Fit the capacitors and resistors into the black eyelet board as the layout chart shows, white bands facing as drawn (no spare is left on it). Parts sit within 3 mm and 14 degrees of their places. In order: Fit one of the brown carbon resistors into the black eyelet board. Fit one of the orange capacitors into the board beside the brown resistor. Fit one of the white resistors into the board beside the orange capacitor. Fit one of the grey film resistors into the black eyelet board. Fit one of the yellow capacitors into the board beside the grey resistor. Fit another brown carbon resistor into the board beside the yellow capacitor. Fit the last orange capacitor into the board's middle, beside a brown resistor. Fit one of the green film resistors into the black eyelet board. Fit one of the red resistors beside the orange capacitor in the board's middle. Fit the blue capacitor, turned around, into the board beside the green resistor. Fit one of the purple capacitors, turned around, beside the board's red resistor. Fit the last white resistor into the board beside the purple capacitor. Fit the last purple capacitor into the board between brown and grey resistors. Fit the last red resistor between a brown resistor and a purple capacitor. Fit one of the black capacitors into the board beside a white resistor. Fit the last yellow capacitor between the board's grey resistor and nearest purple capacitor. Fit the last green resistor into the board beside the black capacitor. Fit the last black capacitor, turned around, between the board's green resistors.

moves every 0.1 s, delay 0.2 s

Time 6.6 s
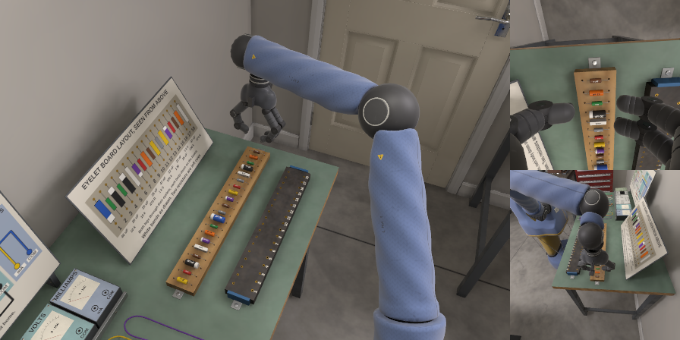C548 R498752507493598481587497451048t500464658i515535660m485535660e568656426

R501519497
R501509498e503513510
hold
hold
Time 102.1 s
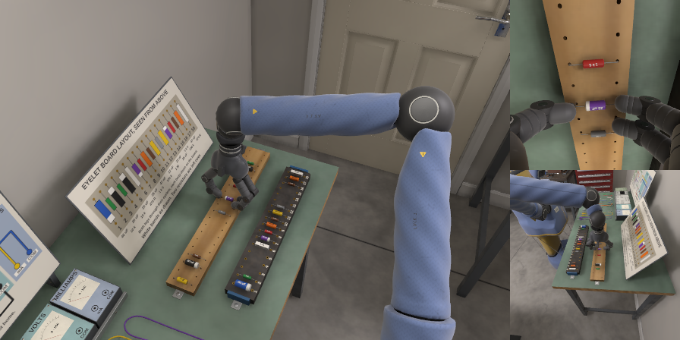C548 R477767458492598481587497450044t500466658i515533660m485532659e586659428

Rt500504499
Ri500496499
R501497499
R501495499
R500492499
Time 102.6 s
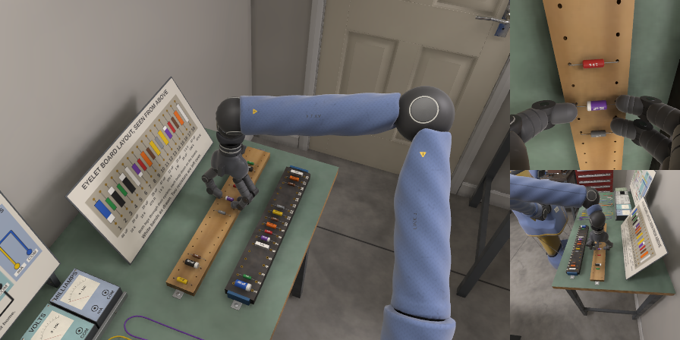C548 R477767458492598481587497450042t500467659i515534660m485530659e586659428

R500488499
R502484499
R505481499
R515479500
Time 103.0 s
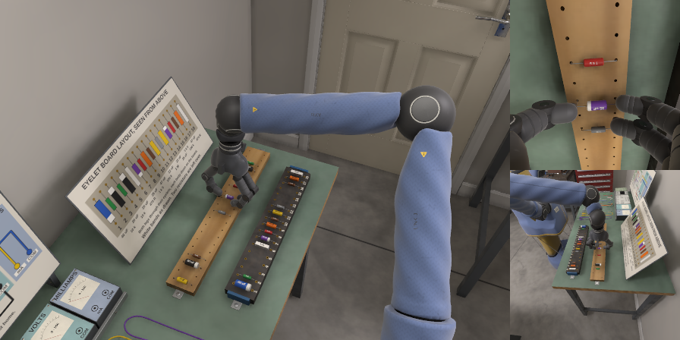C548 R478763458492598481587498450042t500467659i515534660m485530659e586656426

R530479501
R542484501
R549492502
R551497503
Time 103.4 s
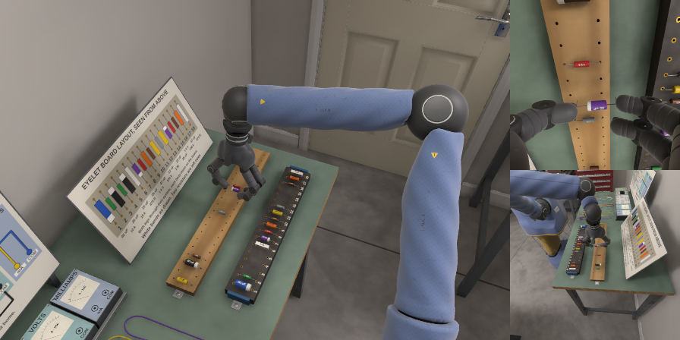C548 R487755459492598482587498450042t500467659i515534660m485530659e597654422

R551500502
R547503502e532504492
R540508502e523497488
R528512501e513497491
